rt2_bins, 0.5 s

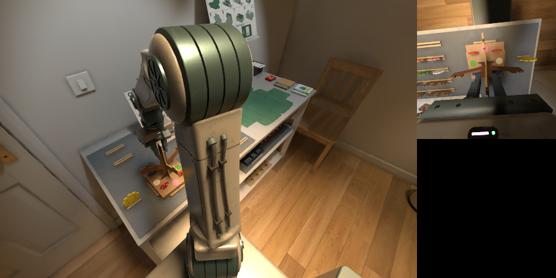R 424 -92 186, -1 1 -100, 0 100 1, 26. Base. Camera -18 93 684, 51 -50 -70, -70 -72 0

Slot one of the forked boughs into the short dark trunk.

0 128 127 154 128 128 130 196 128 128 128
